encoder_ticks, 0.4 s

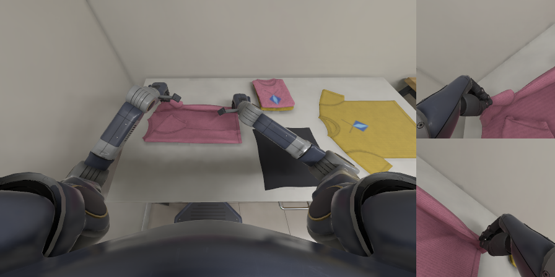R joints 44 49 -89 94 3 -58 60, 597 -139 857, 32 0 -95, 95 0 32, 0, tips 16 43 124, 23 51 126, 4 49 126, -13 47 122, -28 49 109. L joints 48 45 -70 101 16 -68 35, 590 195 922, 27 1 -96, -96 0 -27, 0, tips 13 -49 123, 22 -47 124, 1 -52 126, -13 -47 122, -28 -49 109. Torso joints 563. Base. Head 0 60. Camera 102 0 1407, 50 0 -87, 0 -100 0
2554,2608,1040,3113,2085,1385,2732,0,16,43,124,23,51,126,4,49,126,-13,47,122,-28,49,109,2596,2565,1254,3193,2227,1279,2450,0,13,-49,123,22,-47,124,1,-52,126,-13,-47,122,-28,-49,109,563,0,0,2048,2047,2731

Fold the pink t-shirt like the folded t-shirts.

2604,2566,999,3153,2012,1400,2747,0,20,76,106,19,31,116,5,37,119,-13,47,122,-27,49,109,2742,2438,1142,3307,2120,1318,2432,0,19,-78,106,19,-29,115,5,-39,120,-13,-46,122,-28,-49,109,563,0,0,2048,2048,2730
